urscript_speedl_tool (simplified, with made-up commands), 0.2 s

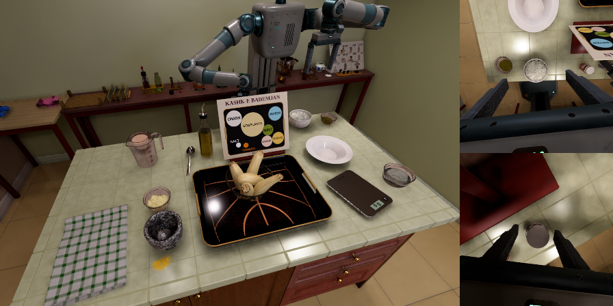R 46 721 1082, -11 97 -23, -91 0 41, 78. L 437 404 1120, 0 100 0, -94 0 -35, 128. Base. Camera 777, -1 65 76, 100 1 0

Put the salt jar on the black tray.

right: speedl(in_tool([-0.001, -0.003, 0.022, 0.00, 0.00, 0.00]), a=5)
right: rq_move(99)
left: speedl(in_tool([0.000, 0.000, 0.000, 0.00, 0.00, 0.00]), a=5)
left: rq_move(0)
set_base([0.000, 0.000, 0.00])
